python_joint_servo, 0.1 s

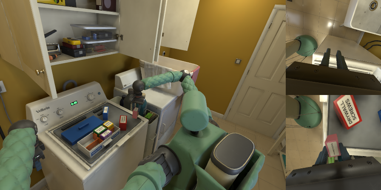R joints 113 34 -92 124 -69 88 -35, 549 -11 132, 0 0 -100, 83 56 0, 37. L joints 40 124 -36 123 116 -83 -64, 415 656 148, 0 0 -100, 96 28 0, 20. Torso joints 546. Base. Camera -169 602 785, 64 -60 -48, -64 -76 10
right.servo_j([1.969, 0.593, -1.610, 2.167, -1.198, 1.534, -0.606])
right.gripper.move(0.037)
left.servo_j([0.697, 2.161, -0.633, 2.139, 2.018, -1.457, -1.115])
left.gripper.move(0.020)
torso.move(0.546)
base.move(0.000, 0.000, 0.000)

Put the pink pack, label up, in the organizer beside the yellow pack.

right.servo_j([2.008, 0.561, -1.591, 2.132, -1.146, 1.552, -0.582])
right.gripper.move(0.034)
left.servo_j([0.696, 2.160, -0.631, 2.137, 2.019, -1.459, -1.116])
torso.move(0.545)
